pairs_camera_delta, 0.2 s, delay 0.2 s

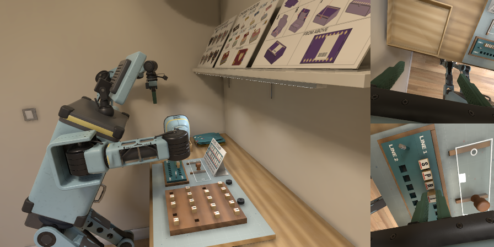R -38 197 1219, 8 97 24, 99 -11 12, 16. L -191 -144 1482, 8 97 24, 16 23 -96, 110. Base. Camera 554, -8 -97 -24

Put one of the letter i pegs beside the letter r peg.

R: position x=+1 y=+15 z=+4 rotation rx=+0.0 ry=+0.0 rz=+0.0 grip=+16 | base forward=+0 left=+0 turn_left=+0.0
